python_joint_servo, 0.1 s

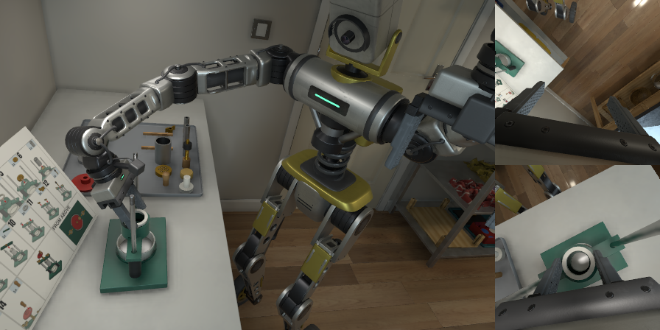R joints 80 19 -90 39 -68 92 -116, 541 -152 146, -32 33 -89, 71 70 0, 55. L joints -22 140 40 72 133 -108 16, 415 342 535, 0 0 -100, 0 100 0, 110. Torso joints 453. Base. Camera 813 385 739, -62 -53 -57, -72 67 17
right.servo_j([1.404, 0.333, -1.573, 0.683, -1.195, 1.614, -2.017])
right.gripper.move(0.055)
left.servo_j([-0.384, 2.444, 0.700, 1.250, 2.316, -1.892, 0.286])
left.gripper.move(0.110)
torso.move(0.453)
base.move(0.000, 0.000, 0.000)

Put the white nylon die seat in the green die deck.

right.servo_j([1.402, 0.329, -1.574, 0.673, -1.196, 1.613, -2.022])
right.gripper.move(0.052)
